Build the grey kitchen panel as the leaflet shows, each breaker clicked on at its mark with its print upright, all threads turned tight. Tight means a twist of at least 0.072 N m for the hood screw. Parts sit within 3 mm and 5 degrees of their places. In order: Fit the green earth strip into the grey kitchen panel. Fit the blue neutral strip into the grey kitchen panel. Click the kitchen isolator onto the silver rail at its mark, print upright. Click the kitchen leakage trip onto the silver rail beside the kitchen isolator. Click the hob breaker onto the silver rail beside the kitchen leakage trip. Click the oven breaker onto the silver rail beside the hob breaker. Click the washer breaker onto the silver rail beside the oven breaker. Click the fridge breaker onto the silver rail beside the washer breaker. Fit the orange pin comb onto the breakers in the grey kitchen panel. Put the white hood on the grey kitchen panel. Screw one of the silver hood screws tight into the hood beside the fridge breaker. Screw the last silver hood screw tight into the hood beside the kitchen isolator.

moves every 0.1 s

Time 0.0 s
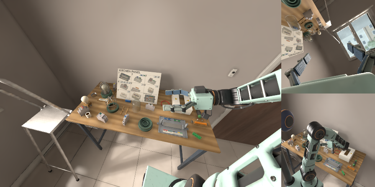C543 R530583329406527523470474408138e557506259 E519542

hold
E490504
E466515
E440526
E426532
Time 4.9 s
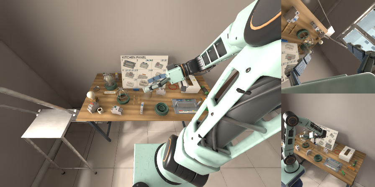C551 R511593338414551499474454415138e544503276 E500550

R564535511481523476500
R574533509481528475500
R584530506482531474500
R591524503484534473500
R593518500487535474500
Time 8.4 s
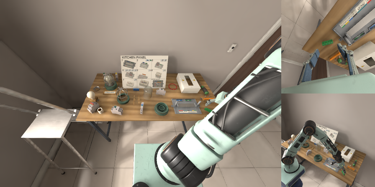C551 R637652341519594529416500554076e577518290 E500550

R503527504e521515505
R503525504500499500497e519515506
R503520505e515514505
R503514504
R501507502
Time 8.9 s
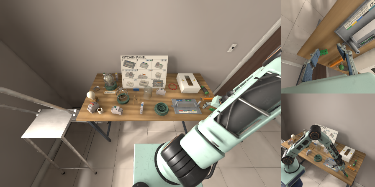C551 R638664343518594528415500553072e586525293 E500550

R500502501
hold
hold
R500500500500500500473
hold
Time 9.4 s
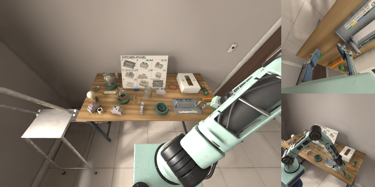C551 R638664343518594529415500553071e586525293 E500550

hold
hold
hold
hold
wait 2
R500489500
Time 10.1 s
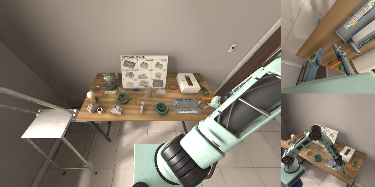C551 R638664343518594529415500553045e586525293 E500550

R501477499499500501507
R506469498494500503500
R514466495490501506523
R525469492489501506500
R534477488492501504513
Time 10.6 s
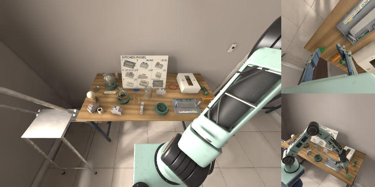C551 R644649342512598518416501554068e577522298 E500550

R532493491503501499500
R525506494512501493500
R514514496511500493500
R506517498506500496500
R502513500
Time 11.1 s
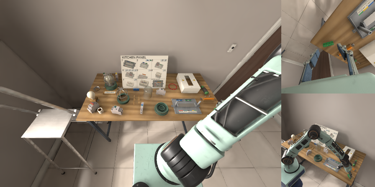C551 R655652339518594528416500554075e585524292 E500550

R501505500501500499500
hold
hold
R501509504
R503518507500500500497
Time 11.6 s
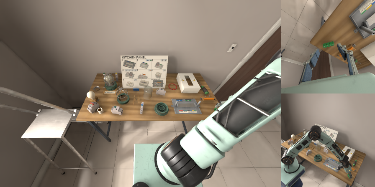C551 R656654339519594529416500554075e587525292 E500550

R504522508
R504520507
R502516506
R502512504
R502506502
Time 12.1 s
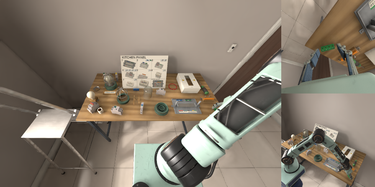C551 R657664343518594529416500554072e592532296 E500550

hold
hold
R500500500500500500473
R500500500
hold
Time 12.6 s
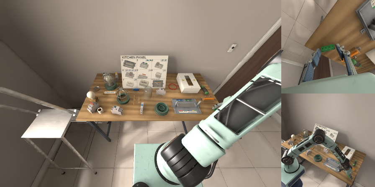C551 R657664343519594529416500554057e593533296 E500550

hold
hold
hold
hold
hold
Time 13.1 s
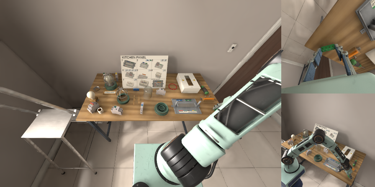C551 R657664343519594529416500554055e593533296 E500550

hold
hold
R499486500e494492496
R497472501499499499500e484483496
R490458504497495496500
R484451509495492494500
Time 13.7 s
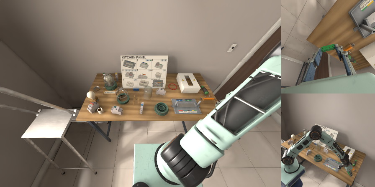C551 R654651344521594527414505550055e586526294 E500550

R480446511494490494500
R477444512494489494500
R471450514495489494500
R465458518495488495500
R456475523496488498500
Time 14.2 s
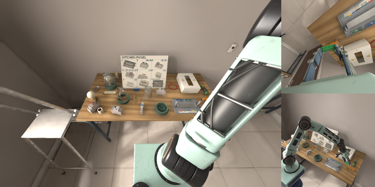C551 R639624352526594524406518530055e562512292 E500550

R448492527498488501500
R445503528501487504500
R447507527502487507500
R453511524504487511500e510501497
R462516520505488513500
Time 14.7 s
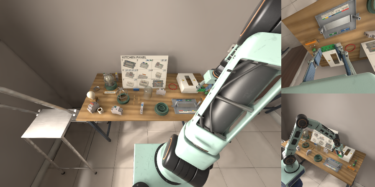C551 R611628366509595531400507507055e557510291 E500550

R477521512504490510500
R489522506503493505500
R497515502
R500505500501499500500
hold
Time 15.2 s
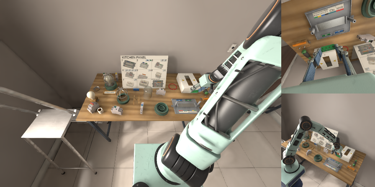C551 R606635368499594534400500499055e563512293 E500550

hold
hold
hold
R501512501
R501526502500501500500
R501534502
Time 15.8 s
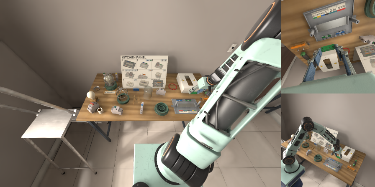C551 R606642369500594534400500499055e565514295 E500550

R501534501
R500529500
R500522500
R500513499
hold
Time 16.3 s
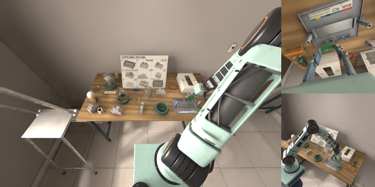C551 R607654369500594534400500500055e572521300 E500550

hold
hold
R500509499
R500518499500501500500
R500520500
R499515500
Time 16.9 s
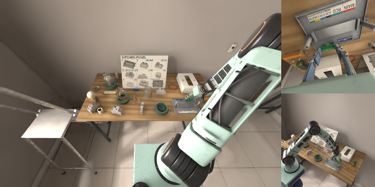C551 R607660368500594534400500501055e575524302 E500550

R500511500
R500510500
R500510501
R500509500
R500509500
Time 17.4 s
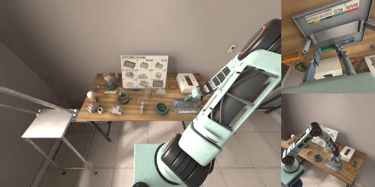C551 R607664369501594535400500501055e578526304 E500550

hold
R500507500
R500504500
R500501500
R500499500
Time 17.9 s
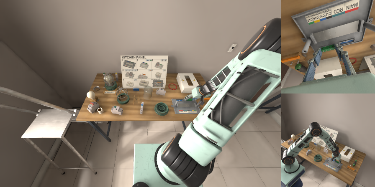C551 R607663368501594535400500501055e578525303 E500550

hold
R500498500
hold
hold
R500499500
R500500500500500500511
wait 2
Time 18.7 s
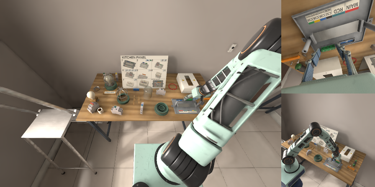C551 R607663368501594535400501501066e578525303 E500550

hold
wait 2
R500486499499498500500
R500469499499495499500
R500454500500487495500e478476482
R498445500500477491503e476474476
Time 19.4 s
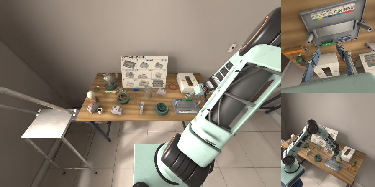C551 R607652368500594534401504490066e571519298 E500550

R494442501499470488500e473475474
R485444504498466487500e472479475
R469457509498464487500e473483481
R455472514498465487500e475487487
R445486518498466487500
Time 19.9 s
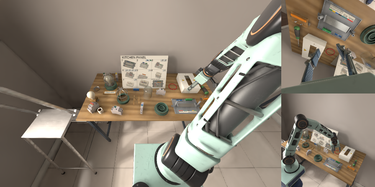C551 R597627371502594534424523440069e557508287 E500550

R440494519499468488500
R439499519499469489503
R439500519498470489500
R439500519497470490500
R439500519497470491500
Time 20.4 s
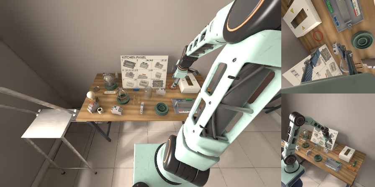C551 R561624381504595532484532407072e546507289 E500550

R438500519496470491500
R439501519495470491500
R439500519494469492500
R439500519493469493503
R439500519492470494500e492518532
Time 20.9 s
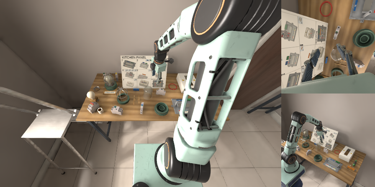C551 R527624391503597523543520412074e538512300 E500550

R438501519492469495500
R440505518492467496500
R441510517491465497500
R451523515491464497500
R466535511492465498500
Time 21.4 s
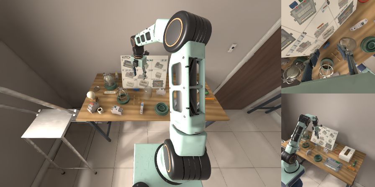C551 R495630400502600508589502454075e531528321 E500550

R482544505493469500500
R494546502495474501500
R500539500498480501500
R501529500500486500500
R500516499500492500500
